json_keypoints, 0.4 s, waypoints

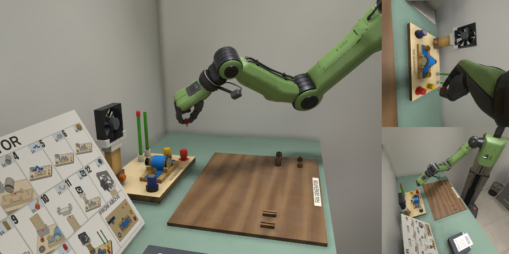R 539 -488 166, -17 -60 -78, 98 -14 -11, 0, tips 17 37 124, 16 59 125, 7 45 63, -10 43 56. Base. Camera 963 453 428, -41 -87 -27, -90 43 -3
{"arm": {"points": [559.1, -415.5, 259.5, 528.8, -486.6, 167.2, 548.5, -489.4, 165.1], "thumb": [16.5, 37.2, 124.3], "index": [15.7, 59.4, 125.1], "middle": [6.9, 45.0, 62.6], "ring": [-9.9, 43.1, 55.7]}, "base": [0.0, 0.0, 0.000]}

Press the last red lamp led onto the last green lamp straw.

{"arm": {"points": [618.4, -509.9, 294.1, 583.6, -564.1, 192.4, 602.4, -570.9, 191.5], "thumb": [18.4, 53.3, 118.3], "index": [18.5, 44.0, 119.5], "middle": [6.8, 45.2, 63.3], "ring": [-9.8, 42.3, 56.4]}}
